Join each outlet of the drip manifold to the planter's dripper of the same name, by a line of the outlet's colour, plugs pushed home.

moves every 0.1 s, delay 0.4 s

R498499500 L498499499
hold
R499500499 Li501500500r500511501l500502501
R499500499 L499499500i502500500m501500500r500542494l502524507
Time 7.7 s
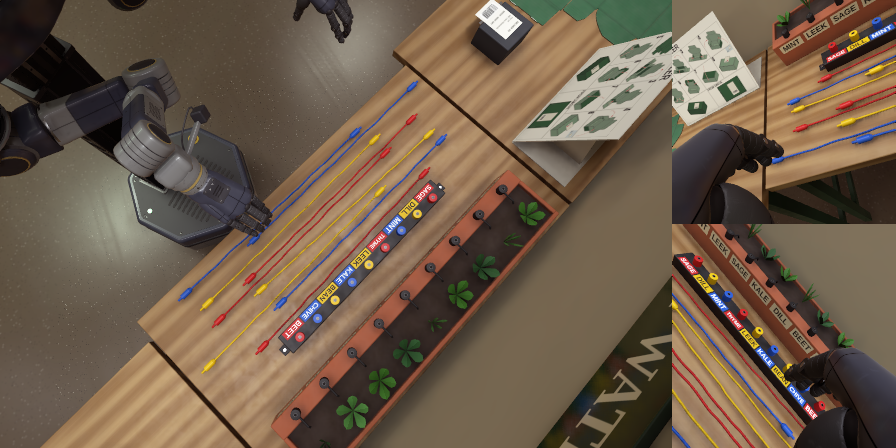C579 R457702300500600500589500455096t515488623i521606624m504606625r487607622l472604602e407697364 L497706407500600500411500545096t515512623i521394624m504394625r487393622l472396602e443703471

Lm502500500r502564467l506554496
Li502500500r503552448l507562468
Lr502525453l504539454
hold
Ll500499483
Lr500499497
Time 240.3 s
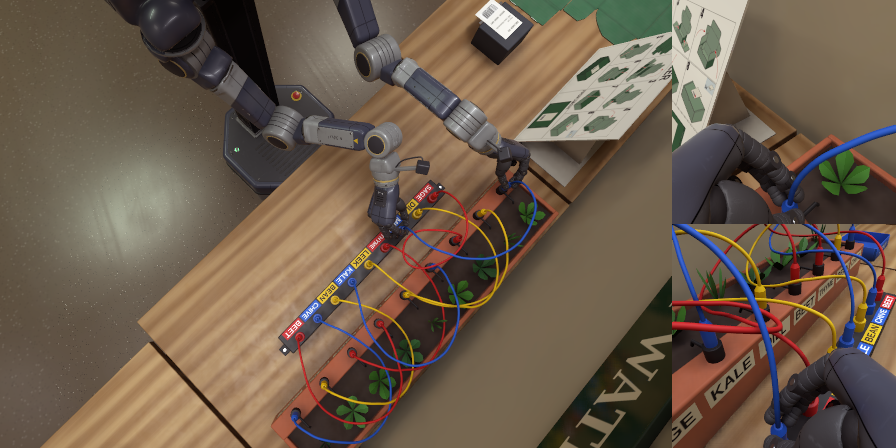C579 R548748296553580471452500412009t515534625i524554626m507562626r490540566l479539560e472748364 L611734320522580444407500464003t516462624i523447625m506441625r490460564l479461558e531724399

R499504500t504530485i497486494m499485493 L500504501t504460477i494516492m498521489l500500498
R500508500t504532483i496485493m499484492r500500497 L499507501t504460476r500499497l500500498
R501511500t505536480i496482492m499481491r500500497l500500498 L499511499t504457473i492516492m497523487l500500498
R502515501t505539476i495481490m499479489l500500498 L498515498i494517491r500499497l500499498
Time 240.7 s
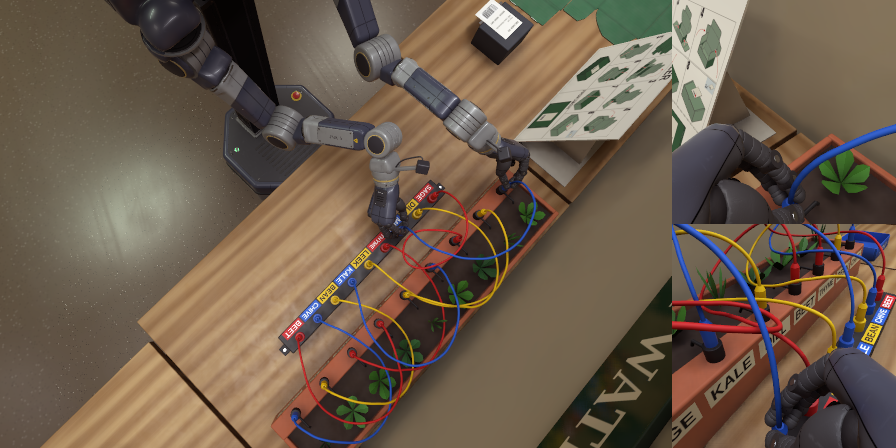C579 R548748297553580471452500412003t515539624i524553625m506560625r490540563l479539557e472748364 L611734320522580444407500464001t517460624i525449624m507440625r490460561l479460555e531724399

R502518502t505540475i495480490m498478489r500501497l500500498 L496519499
R501518503t506541474i497479489l500501498 L495522499m501524487r500499498l500499499
R499521504 L495525500
R498523503 L497527501
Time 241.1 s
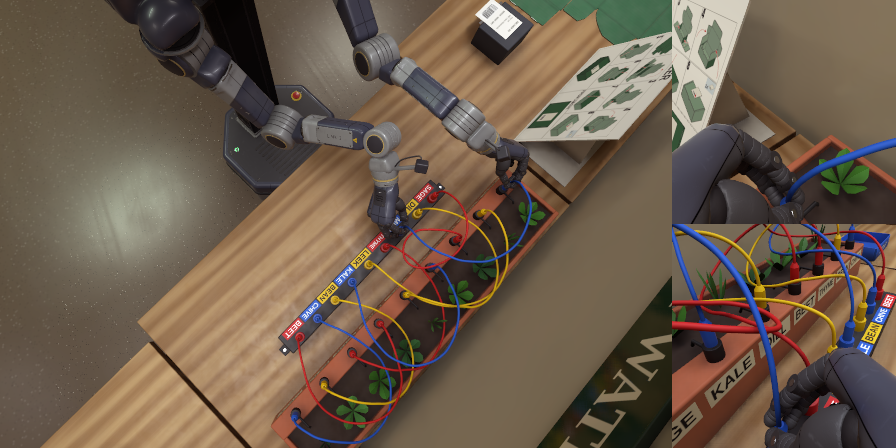C579 R548749297554579470452500412002t516540623i522553625m508560625r490540559l479540554e472748364 L611734320523579443407501464000t517458624i524450624m504440625r490459558l479460553e531724399

R497524501r499501499l500501499 L499528502
R497525499 L501528502
R498525498 L502528500
R499524497m500477488r500502499 L502528499
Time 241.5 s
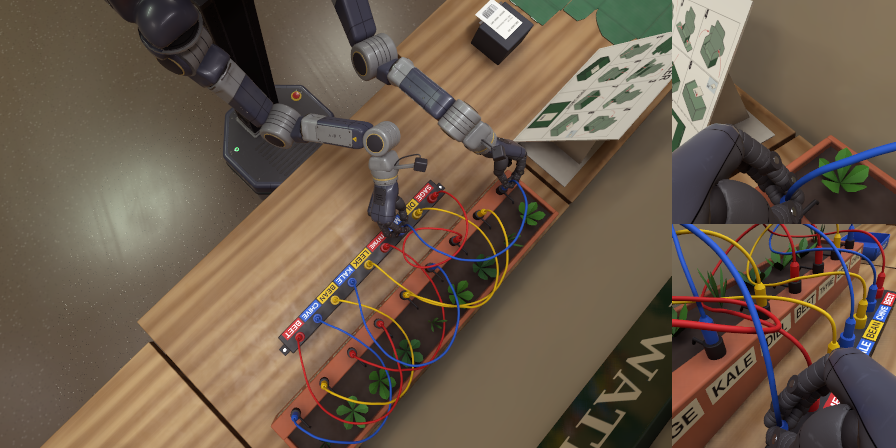C579 R548749298555577469452499412000t516541623i523552625m505561625r490541557l479541552e471749365 L610734321525578442407502464000t517458623i524449624m505438626r490458556l478459551e531726400

R501524498 L502528497
R501524499 L501528497
R500524500 L499528499
hold
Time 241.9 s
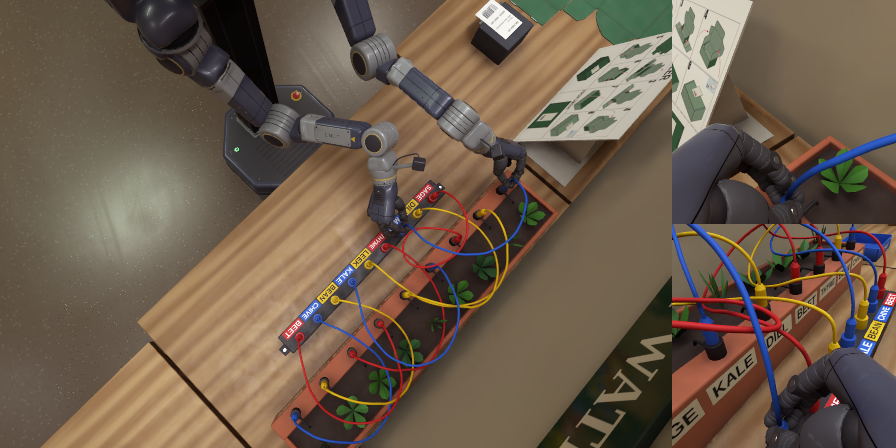C579 R548749297555577469452498412000t516541623i523552625m505561625r490542556l478542551e471749364 L610734321525577441407503464000t518457623i524450624m505439626r490458556l478459551e531726400

hold
hold
R499524500
hold
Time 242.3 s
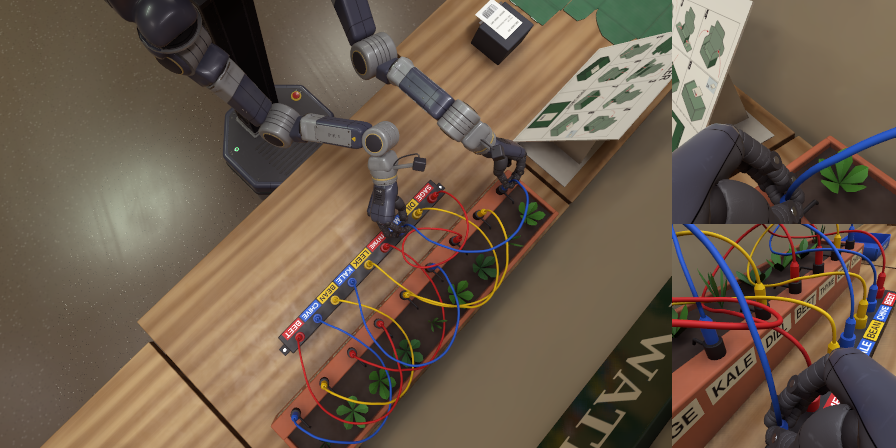C579 R548750297555577469452499412001t517541623i523552625m507561625r490543556l478542551e471749364 L610734321525577442407503464000t518457623i524450624m505439626r490458556l478459551e531726400

hold
L500526500
L502522500
L502523499
L501526497
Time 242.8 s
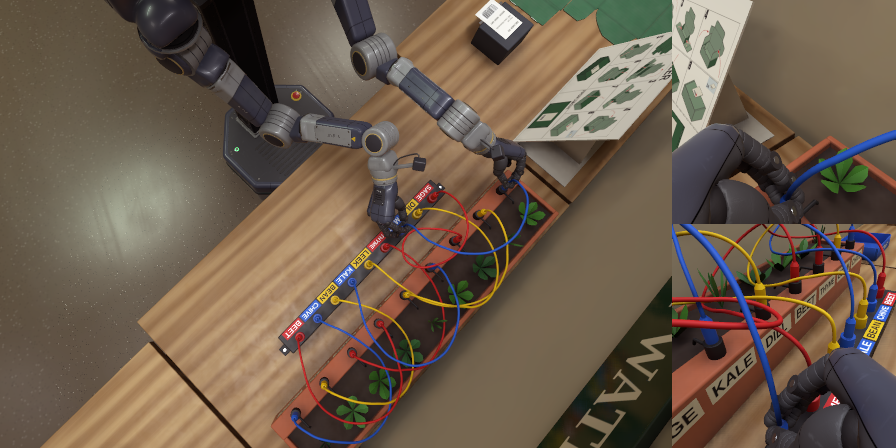C579 R548750298555577469452499412001t517541623i524552625m507561625r490543556l478542551e471749364 L610734321525577442407503464000t518457623i524450624m505439626r490458556l478459551e531726400

L499530497
L497532497
L496534498
R500524500 L496535500
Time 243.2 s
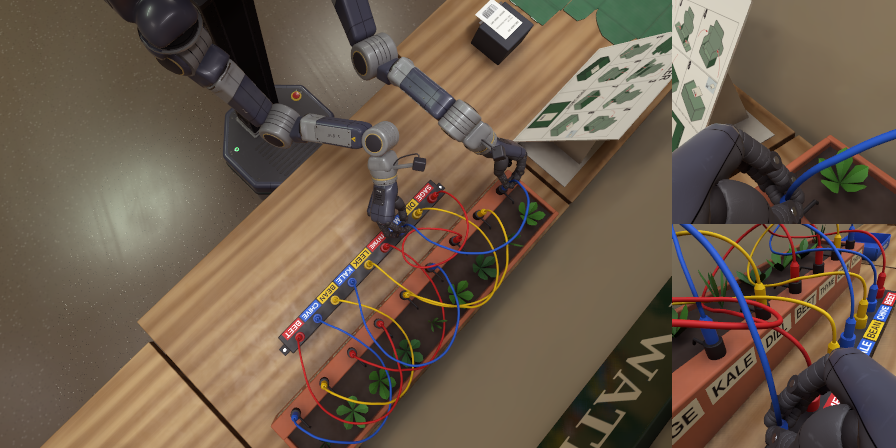C579 R548750298555577469452499412001t517541623i524552625m507562625r490543556l478542551e471749364 L611734321524578442407502464000t518457623i524450624m505439626r490458556l478459551e531725399

L497535501
L499535502
L502535502
L503535500
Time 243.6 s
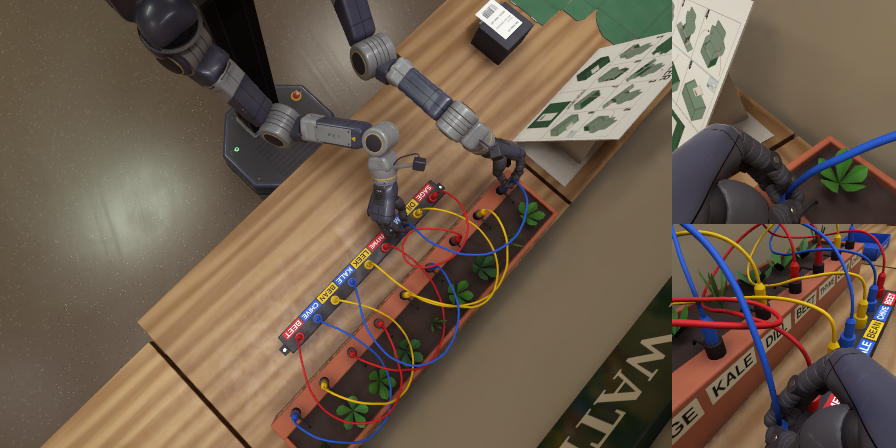C579 R548750298555577469452499412001t517541623i524552625m507562625r490543556l478542551e471749364 L610735321526577441407503464000t518457623i524449624m505438626r490458556l478459551e530727400

L503534499
L502534497
L501534498
L499534499
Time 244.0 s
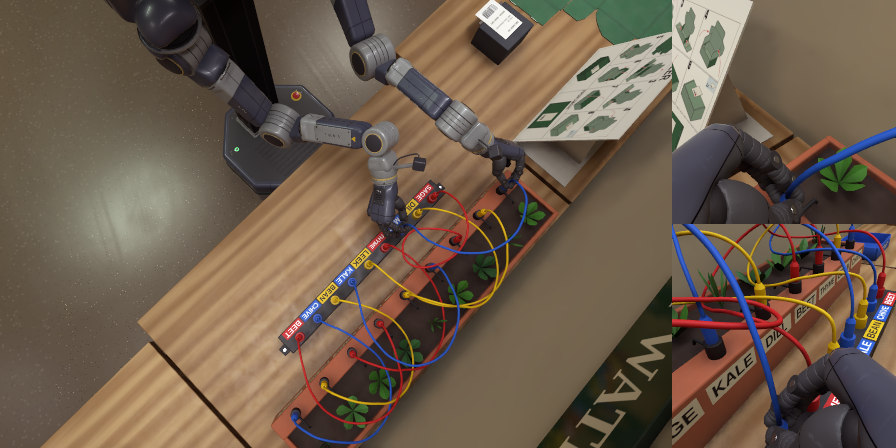C579 R548749298555577469452499412001t517541623i524552625m507562625r490543556l478542551e471749364 L610735321525577441407503464000t518457623i524449624m505438626r490458556l478459551e531727400

L499534500
hold
hold
hold
